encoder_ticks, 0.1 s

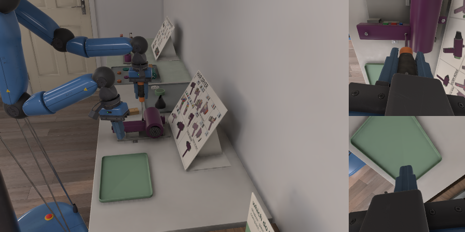R joints 33 -10 126 -1 -105 -70, 341 -391 186, 14 -11 -98, 58 -80 17, 0. L joints -41 45 50 -1 -95 97, 542 -176 207, 1 0 -100, 83 -55 1, 30. Torso joints 843. Base. Camera -22 -1294 802, 48 73 -49, 84 -55 1
2428,1932,3477,2041,850,1252,0,1586,2565,2614,2039,970,3151,30,843,0,0,2048

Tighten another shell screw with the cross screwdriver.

2428,1933,3476,2041,851,1252,0,1586,2567,2604,2041,975,3398,0,843,0,0,2048
